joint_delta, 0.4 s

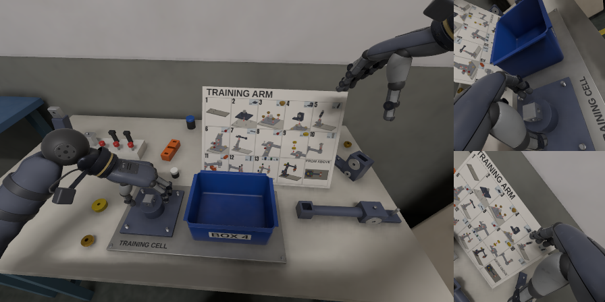R joints 107 63 -70 110 92 -88 29, 490 -260 331, 0 0 -100, 94 34 0, 96, tips 15 -12 123, 21 106 124, 4 106 125, -13 107 122, -28 104 102. L joints 23 54 -14 123 89 -87 -32, 398 221 74, -2 0 -100, -23 97 0, 72, tips 15 -3 124, 23 -90 126, 6 -90 125, -10 -41 64, -22 -40 58. Torso joints 569. Base. Head 2 44. Camera 132 3 524, 72 3 -70, 4 -100 0

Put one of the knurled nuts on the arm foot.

Rt500500500i500500500m500500500r500500500l500500500 L565503503505540460542499t500500500i500500500m500500500r500501502l501500502 B500500500
